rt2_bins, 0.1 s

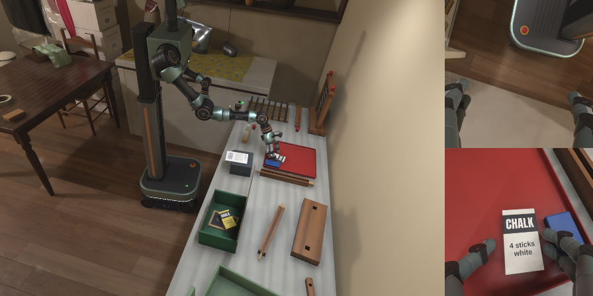R 710 -300 845, 48 -29 -82, -38 -92 10, 62, tips 0 -40 145, 12 39 147, -12 40 147. L 180 321 678, -9 -10 -99, -98 -18 11, 126, tips 0 75 145, 12 -74 147, -12 -74 147. Base. Camera 453 -1456 1831, -3 76 -65, 99 11 8

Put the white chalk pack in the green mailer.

0 128 128 128 128 128 128 128 128 128 128 128 128 128 128 128 128 128 128 128 128 128 128 0 128 128 128 128 128 128 128 128 128 128 128 128
